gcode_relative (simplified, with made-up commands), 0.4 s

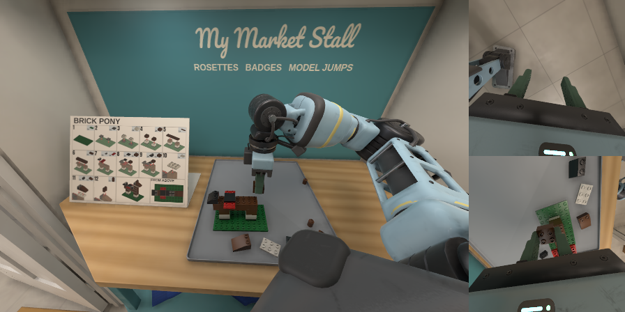R 387 -355 983, 0 0 -100, -62 79 0, 30. L -33 293 260, -32 0 -95, 1 100 0, 60. Base. Head -45 31. Camera 194 -63 1286, 61 -61 -52, -71 -71 0

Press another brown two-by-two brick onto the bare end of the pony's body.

T1 G91 G1 X-0.9 Y23.3 Z-12.0 A-0.1 B-0.1 C5.4 S0.4
